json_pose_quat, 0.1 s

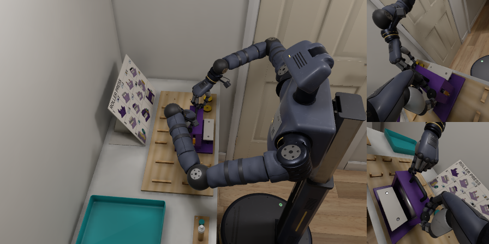R 454 -259 965, -1 0 -100, 80 59 -1, 19, tips 14 28 124, 24 62 125, 6 62 125, -9 40 59, -21 40 54. L 484 -87 966, 1 0 -100, 37 93 0, 11, tips 16 -28 124, 15 -64 126, 6 -44 69, -10 -40 61, -21 -40 55. Base. Camera 293 947 2147, 14 -67 -73, -98 -20 0
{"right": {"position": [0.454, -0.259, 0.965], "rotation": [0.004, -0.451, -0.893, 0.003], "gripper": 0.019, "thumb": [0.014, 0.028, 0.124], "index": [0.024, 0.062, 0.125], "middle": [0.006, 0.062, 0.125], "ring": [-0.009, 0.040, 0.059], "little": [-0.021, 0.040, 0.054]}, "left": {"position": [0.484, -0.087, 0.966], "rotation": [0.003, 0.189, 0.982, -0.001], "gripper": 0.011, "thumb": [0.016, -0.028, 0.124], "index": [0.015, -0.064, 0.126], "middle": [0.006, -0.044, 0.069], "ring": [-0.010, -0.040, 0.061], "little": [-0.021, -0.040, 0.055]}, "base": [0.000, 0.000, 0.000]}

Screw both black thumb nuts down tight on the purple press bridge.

{"right": {"position": [0.453, -0.259, 0.965], "rotation": [0.001, -0.615, -0.789, -0.001], "gripper": 0.005, "thumb": [0.016, 0.042, 0.120], "index": [0.023, 0.053, 0.123], "middle": [0.005, 0.053, 0.122], "ring": [-0.009, 0.041, 0.057], "little": [-0.021, 0.040, 0.052]}, "left": {"position": [0.483, -0.086, 0.967], "rotation": [0.002, 0.385, 0.923, 0.001], "gripper": 0.000, "thumb": [0.015, -0.040, 0.120], "index": [0.017, -0.049, 0.121], "middle": [0.006, -0.044, 0.067], "ring": [-0.010, -0.040, 0.059], "little": [-0.021, -0.040, 0.053]}}
